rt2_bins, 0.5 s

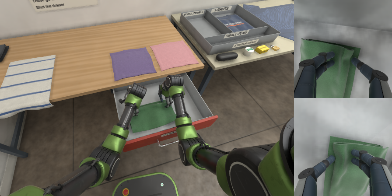R 588 -217 685, -17 -2 -99, -91 -39 16, 40, tips 0 -29 146, 12 28 147, -12 28 146. L 561 0 686, -18 12 -98, 97 19 -16, 41, tips 0 29 145, 12 -28 147, -12 -28 146. Base. Head -10 55. Camera 105 -13 1472, 56 -10 -82, -17 -99 0

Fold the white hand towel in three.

0 132 128 167 129 125 128 166 128 126 128 128 130 128 128 129 128 132 127 167 127 125 128 166 128 130 128 128 127 128 128 127 128 128 128 128 128 128
